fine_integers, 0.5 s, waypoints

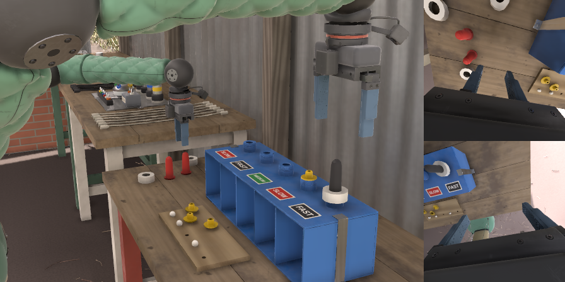R 721 -438 400, 0 0 -100, 0 -100 0, 110. L 705 354 152, 0 0 -100, 1 -100 0, 46. Base. Camera 237 -1101 611, 35 89 -29, 93 -37 -2
72096,-43816,39970,-31396,-7,24,11000,70522,35417,15226,31400,94,6,4638,0,0,0

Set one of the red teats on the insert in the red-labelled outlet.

72105,-43708,40002,-31403,-8,34,11000,68208,43346,10011,31412,89,-19,4638,6,2,0
